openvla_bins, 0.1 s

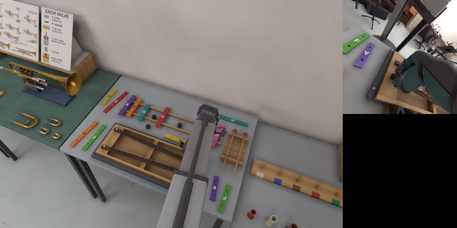R 100 207 1050, 0 65 76, -52 65 -56, 16, tips 15 30 122, 24 61 123, 6 62 122, -8 28 64, -17 31 56. Base. Camera 1000, 1 -65 -76

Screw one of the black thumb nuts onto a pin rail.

128 128 128 128 156 161 3 129 128 128 128 128 128 127 127 127 128 129 127 128 128 128 128 128 128
